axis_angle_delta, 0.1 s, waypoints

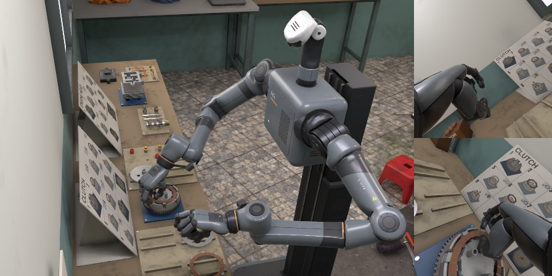R 570 -11 57, 8 3 -100, 89 44 9, 4, tips 16 30 107, 25 58 109, 6 44 67, -13 42 60. L 527 307 198, 65 -13 -75, -74 13 -66, 13, tips 17 -26 108, 26 -67 109, 6 -44 75, -13 -40 67. Base. Camera 731 1221 1154, -23 -80 -55, -97 25 4

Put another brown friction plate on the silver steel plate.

right position: 0.0 0.0 0.0; gripper: 0.6; thumb: 0.0 -0.2 0.0; index: 0.0 0.1 0.0; middle: 0.0 0.0 0.0; ring: 0.0 -0.1 0.0
left position: 0.0 -0.1 -0.1; rotation: 0.50 0.84 -0.19 0.4; gripper: 1.3; thumb: 0.0 0.0 0.0; index: -0.1 0.1 -0.1; middle: 0.0 0.0 0.0; ring: 0.0 0.0 -0.1
